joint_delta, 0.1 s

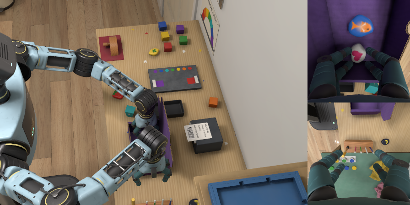R joints 128 47 -122 93 115 -86 38, 499 -253 262, 0 0 -100, 100 0 0, 70, tips 19 -43 131, 19 43 131, -19 43 131, -19 -43 131. L joints 63 14 -69 70 60 -93 51, 532 57 39, 0 1 -100, -100 -1 0, 28, tips 19 22 130, 19 -22 130, -19 -21 131, -19 23 130. Torso joints 668. Base. Camera 378 -852 1492, 12 58 -80, 99 -16 2

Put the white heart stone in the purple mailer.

R500500500501500500500500t500500500i500500500m500500500r500499500 L530522534559525433540522t500512501i500488500m500487500r500512500 B500500500
